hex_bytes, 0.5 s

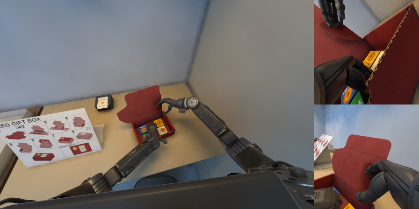R 27 562 403, -60 79 -14, -61 -34 72, 51, tips 13 7 104, 19 70 106, 3 70 105, -11 73 102, -22 73 92. L -25 718 333, -7 97 24, -2 24 -97, 12, tips 12 -28 103, 18 -52 105, 3 -52 105, -11 -52 102, -23 -55 92. Base. Head -6 52. Camera 1515, 0 79 62, 100 0 0

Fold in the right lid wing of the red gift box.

7F28358187FF7F87E558180080080080080080080080080080D80B7FF8008008008008008008008008009737F280780A800800800800800800800800800800800800800800800800800
